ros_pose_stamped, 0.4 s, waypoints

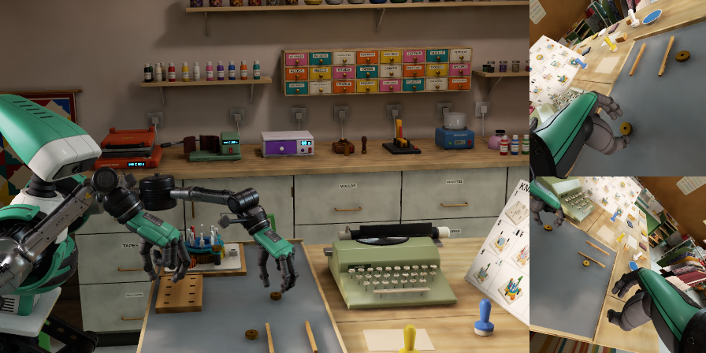R 416 -430 203, -1 1 -100, 99 -16 -1, 30, tips 15 24 124, 24 69 125, 7 69 125, -10 41 66, -21 39 60. L 661 -147 53, 0 -1 -100, -77 64 0, 38, tips 15 -21 125, 23 -73 126, 6 -73 125, -10 -40 66, -21 -39 60. Base. Camera 527 -1713 701, 7 97 -23, 100 -8 -2
right_pose: {position: {x: 0.4159, y: -0.4300, z: 0.2030}, orientation: {x: -0.763, y: -0.647, z: 0.001, w: 0.008}}
right_gripper: {position: 0.0297}
right_thumb: {thumb_x: 0.0150, thumb_y: 0.0242, thumb_z: 0.1241}
right_index: {index_x: 0.0240, index_y: 0.0687, index_z: 0.1252}
right_middle: {middle_x: 0.0066, middle_y: 0.0690, middle_z: 0.1251}
right_ring: {ring_x: -0.0100, ring_y: 0.0405, ring_z: 0.0661}
right_little: {little_x: -0.0210, little_y: 0.0390, little_z: 0.0596}
left_pose: {position: {x: 0.6607, y: -0.1470, z: 0.0533}, orientation: {x: 0.424, y: -0.906, z: 0.002, w: 0.002}}
left_gripper: {position: 0.0376}
left_thumb: {thumb_x: 0.0147, thumb_y: -0.0205, thumb_z: 0.1247}
left_index: {index_x: 0.0234, index_y: -0.0729, index_z: 0.1256}
left_middle: {middle_x: 0.0060, middle_y: -0.0734, middle_z: 0.1253}
left_ring: {ring_x: -0.0098, ring_y: -0.0404, ring_z: 0.0664}
left_little: {little_x: -0.0212, little_y: -0.0391, little_z: 0.0601}
base: {forward: 0.0000, left: 0.0000, turn_left: 0.000}

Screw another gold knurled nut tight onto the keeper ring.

right_pose: {position: {x: 0.4172, y: -0.4296, z: 0.2027}, orientation: {x: -0.763, y: -0.646, z: 0.003, w: 0.007}}
right_gripper: {position: 0.0292}
right_thumb: {thumb_x: 0.0148, thumb_y: 0.0243, thumb_z: 0.1241}
right_index: {index_x: 0.0241, index_y: 0.0688, index_z: 0.1252}
right_middle: {middle_x: 0.0065, middle_y: 0.0686, middle_z: 0.1252}
right_ring: {ring_x: -0.0100, ring_y: 0.0407, ring_z: 0.0661}
right_little: {little_x: -0.0207, little_y: 0.0391, little_z: 0.0598}
left_pose: {position: {x: 0.6606, y: -0.1442, z: 0.0282}, orientation: {x: 0.424, y: -0.906, z: 0.004, w: 0.002}}
left_gripper: {position: 0.0378}
left_thumb: {thumb_x: 0.0148, thumb_y: -0.0203, thumb_z: 0.1247}
left_index: {index_x: 0.0233, index_y: -0.0728, index_z: 0.1259}
left_middle: {middle_x: 0.0060, middle_y: -0.0735, middle_z: 0.1253}
left_little: {little_x: -0.0214, little_y: -0.0385, little_z: 0.0596}
base: {forward: 0.0001, left: 0.0000, turn_left: 0.000}
